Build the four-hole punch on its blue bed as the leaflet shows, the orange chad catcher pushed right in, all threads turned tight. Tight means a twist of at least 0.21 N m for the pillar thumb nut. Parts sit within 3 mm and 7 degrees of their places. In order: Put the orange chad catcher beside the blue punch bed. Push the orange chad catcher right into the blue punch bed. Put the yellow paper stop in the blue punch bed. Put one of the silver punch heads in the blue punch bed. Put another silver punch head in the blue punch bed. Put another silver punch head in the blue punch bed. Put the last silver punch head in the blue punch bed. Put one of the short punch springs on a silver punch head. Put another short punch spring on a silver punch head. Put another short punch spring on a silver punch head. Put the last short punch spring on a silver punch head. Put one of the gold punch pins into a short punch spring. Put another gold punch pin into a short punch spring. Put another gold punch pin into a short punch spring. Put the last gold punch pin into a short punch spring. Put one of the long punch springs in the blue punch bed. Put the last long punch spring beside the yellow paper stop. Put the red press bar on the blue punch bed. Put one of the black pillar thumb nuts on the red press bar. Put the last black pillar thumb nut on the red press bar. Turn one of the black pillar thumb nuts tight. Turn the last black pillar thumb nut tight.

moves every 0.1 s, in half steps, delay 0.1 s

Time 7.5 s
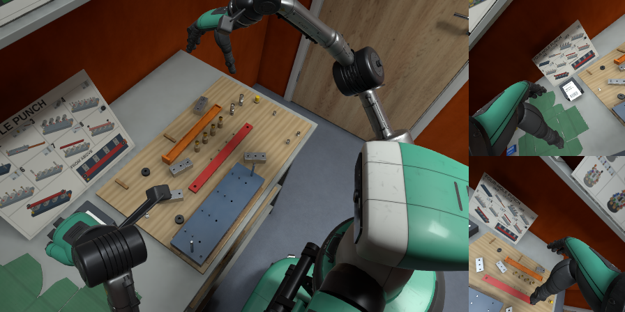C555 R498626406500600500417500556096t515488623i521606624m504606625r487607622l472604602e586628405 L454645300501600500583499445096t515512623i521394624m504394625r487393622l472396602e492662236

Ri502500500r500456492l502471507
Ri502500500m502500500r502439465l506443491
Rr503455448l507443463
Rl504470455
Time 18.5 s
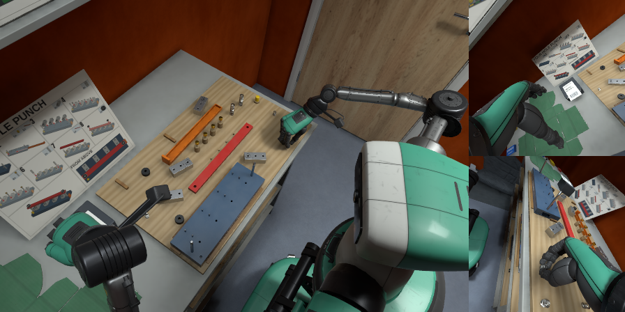C555 R570733427499600499410499457004t516536624i524555625m506555625r490541560l478540554e667667414 L454645300501600500583499445096t515512623i521394624m504394625r487393622l472396602e492662236

Rt500499500i500501500m500501500
Rt500499500i500502500m500502500
Rt500498500i500503500m500503500
Rt500497500i500503500m500503500
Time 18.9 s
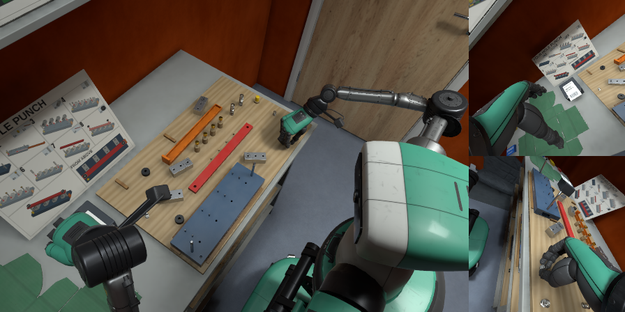C555 R570733427499600499410499457008t516534624i524557625m506556625r490541560l478540554e667667414 L454645300501600500583499445096t515512623i521394624m504394625r487393622l472396602e492662236

Rt500492500i500509500m500510500r500500502l500500502
Rt500487500i500514500m500514500r500498503l501498503
Rt500488500i500514500m500514500r500498503
Rr500499503l501499503
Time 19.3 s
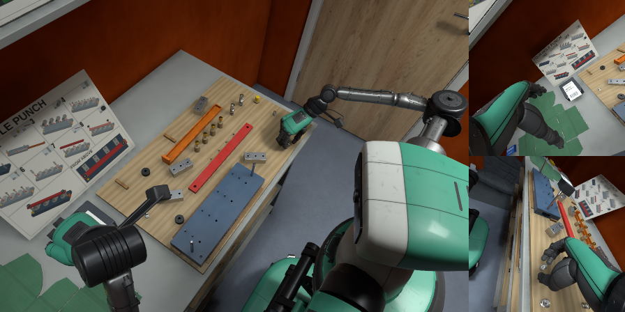C555 R570733427499600499410499457030t515524625i524569625m506569625r490540562l479539556e667667414 L454645300501600500583499445096t515512623i521394624m504394625r487393622l472396602e492662236

Rr500501503
Rr500500502
Rr500500502l500501501
Rr500500501
R500492500
R500478500
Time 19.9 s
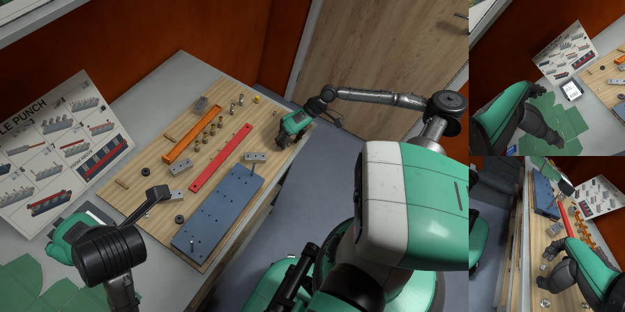C555 R570733427499600499410499457041t515519624i524575625m506575625r490540566l479539559e667666414 L454645300501600500583499445096t515512623i521394624m504394625r487393622l472396602e492662236

R493458496500492500500
R479438488500476500500
R460440478500458500500
R442460468500440500500
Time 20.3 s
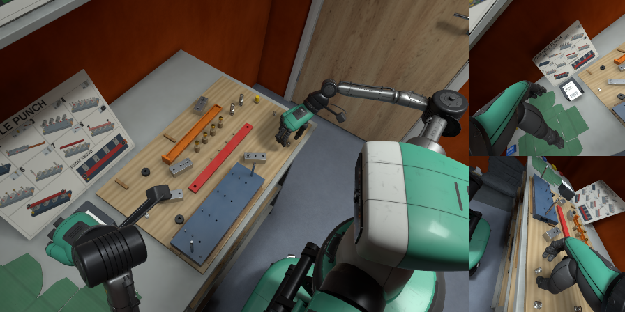C555 R567724426499600499415499447041t515519624i524575625m506575625r490540566l479539559e663668417 L454645300501600500583499445096t515512623i521394624m504394625r487393622l472396602e492662236

R432484462501428498500
R427494461499424497500
R427496461500424500500
R429498459500424500500e369524530
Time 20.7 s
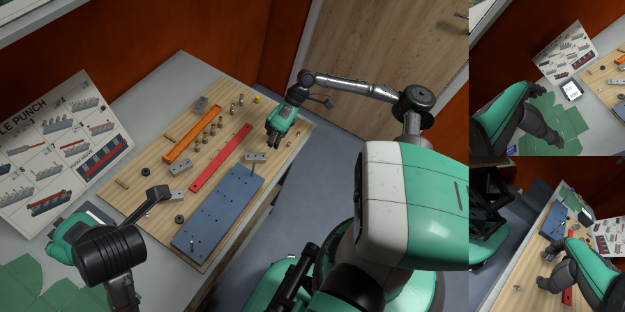C555 R556720420500600499445499417041t515519624i524575625m506575625r490540566l479539559e647674425 L454645300501600500583499445096t515512623i521394624m504394625r487393622l472396602e492662236

R433504460500428500500e371522517
R440514464500434500500e383518506
R455526474500452500500
R476534486500474500500
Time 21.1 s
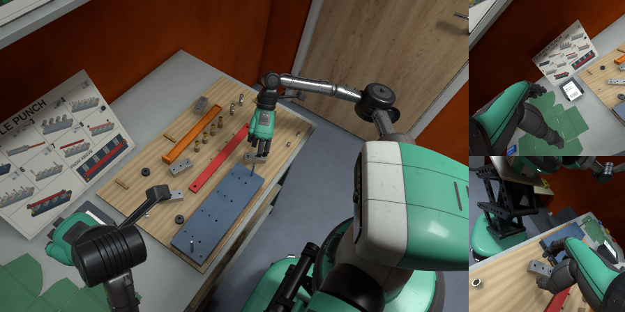C555 R542721412501600499492499400041t515519624i524575625m506575625r490540566l479539559e622679429 L453645300501600500583499445096t515512623i521394624m504394625r487393622l472396602e492662236

R492526494
R501514498502498501500
hold
hold
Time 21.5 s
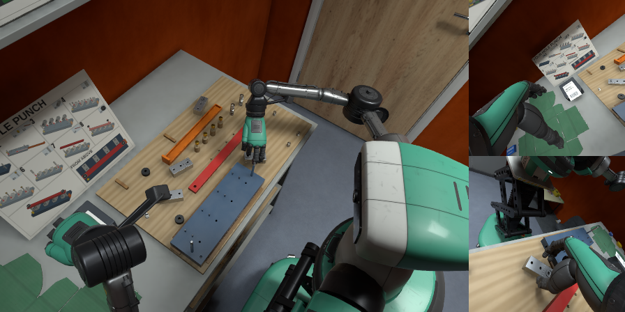C555 R539726410501600499504499400041t515519624i524575625m506575625r490540566l479539559e615681429 L454645300501600500583499445096t515512623i521394624m504394625r487393622l472396602e492662236

hold
R500510500
R500522500498500499500
R500528500
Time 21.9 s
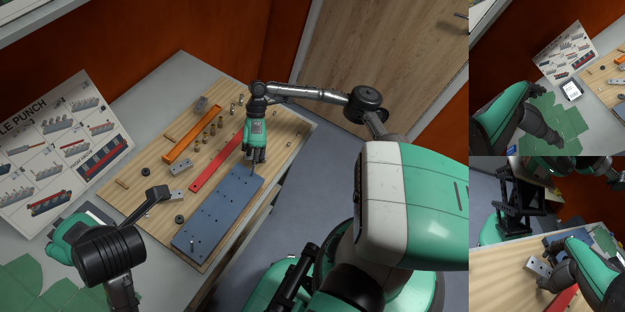C555 R539728410501600499504499400041t515519624i524575625m506575625r490540566l479539559e615681429 L453645300501600500583499445096t515512623i521394624m504394625r487393622l472396602e492662236

R500524500
R501514498
hold
R500500500
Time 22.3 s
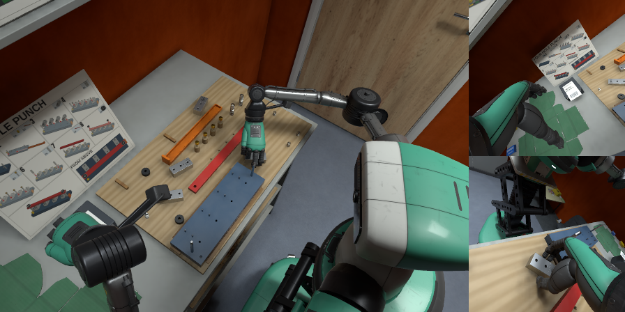C555 R539732410501600499504498400041t515519624i524575625m506575625r490540566l479539559e615683429 L453645300501600500583499445096t515512623i521394624m504394625r487393622l472396602e492662236

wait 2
Rt500505500i500495500m500495500
hold
Rt500505500i500495500m500495500
Rt499504500i500495500m500495500
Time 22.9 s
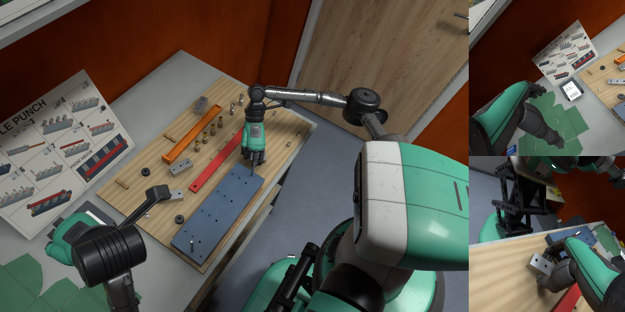C555 R539732410501600499504499400034t516522624i524571625m506571625r490540566l479539559e615683429 L453645300501600500583499445096t515512623i521394624m504394625r487393622l472396602e492662236

Rt499504500i500495500m500495500
Rt500501500i500495500m500498500
Rt500505499i499498499m500498499
Rt501514497i499495499m500495498r500500498l500500498
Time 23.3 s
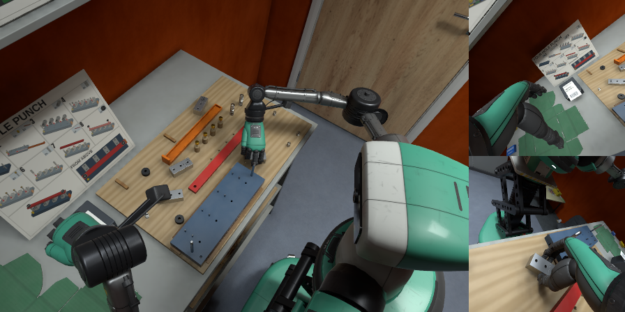C555 R539732410501600499504499400027t515524625i524567626m506567626r490540566l479539559e615683429 L454645300501600500583499445096t515512623i521394624m504394625r487393622l472396602e492662236

Rt502521493i498492497m499491496r500500497
Rt502522493i499490497m499490496r500500497l501500497
R500492500i499489497m499489496r500500497
R500478500m500489496r500500497l501501498
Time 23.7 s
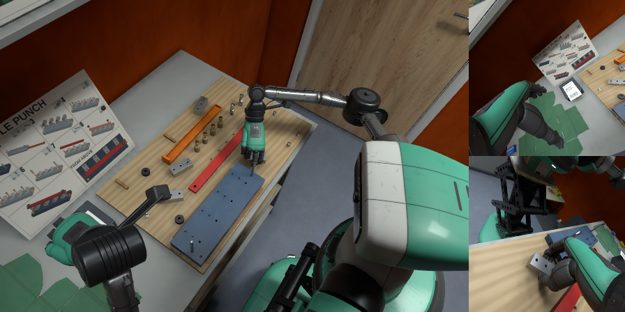C555 R539732411501600499504499400025t515527624i524567625m506567625r490540563l479539557e615683429 L453645300501600500583499445096t515512623i521394624m504394625r487393622l472396602e492662236

R502460508500506500500r500500497l500500498
R503448524500516500500t502521494i498489497r500500497l500500498
R507450550500532500500
R512468583500552500500r500501497l500501498
